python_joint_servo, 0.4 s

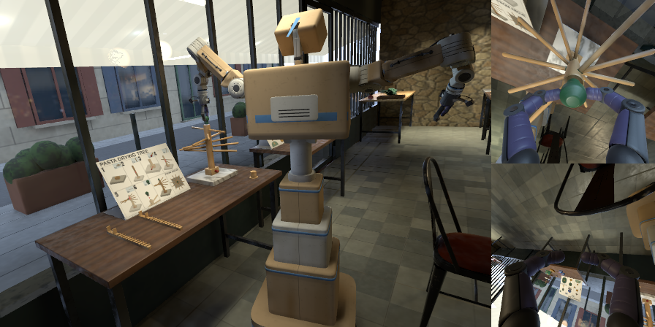R joints 64 125 -70 111 -49 25 -55, 244 -586 337, 53 16 -84, -72 60 -34, 23, tips 0 -20 130, 0 19 130. L joints -3 136 -30 101 -48 39 -60, 239 601 360, 0 0 -100, 96 27 0, 31, tips 0 24 129, 0 -23 130. Torso joints 586. Base. Camera -1306 -246 582, 89 36 -28, 35 -93 -8
right.servo_j([1.110, 2.179, -1.228, 1.937, -0.855, 0.442, -0.953])
right.gripper.move(0.023)
right.move_thumb(0.000, -0.020, 0.130)
right.move_index(0.000, 0.019, 0.130)
left.servo_j([-0.054, 2.366, -0.515, 1.755, -0.840, 0.680, -1.045])
left.gripper.move(0.031)
left.move_thumb(0.000, 0.024, 0.129)
left.move_index(0.000, -0.023, 0.130)
torso.move(0.586)
base.move(0.000, 0.000, 0.000)

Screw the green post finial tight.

right.servo_j([1.110, 2.178, -1.230, 1.937, -0.855, 0.441, -0.953])
right.move_thumb(0.000, -0.021, 0.130)
right.move_index(0.000, 0.019, 0.131)
left.servo_j([-0.062, 2.379, -0.533, 1.760, -0.802, 0.684, -1.916])
left.gripper.move(0.016)
left.move_thumb(0.000, 0.010, 0.123)
left.move_index(0.000, -0.001, 0.119)
